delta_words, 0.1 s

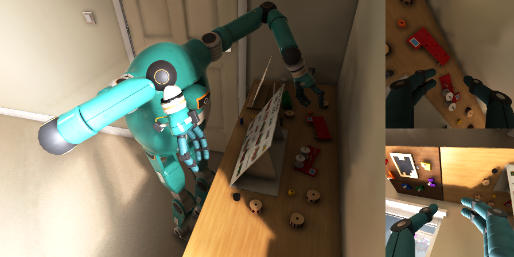R -43 506 500, 27 90 -33, 30 25 92, 44, tips 0 -31 146, 12 30 147, -12 30 147. L 448 708 992, 44 88 -20, 51 -43 -75, 51, tips 0 35 146, 12 -34 147, -12 -33 147. Base. Camera 907, -7 62 78, 99 11 0

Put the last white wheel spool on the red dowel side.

R right 0t500500500i500500500m500500500 L right 18 up 5 away 50 tipaway 2 ccw 3 open 1t500500500i500500500m500500500 B500500500
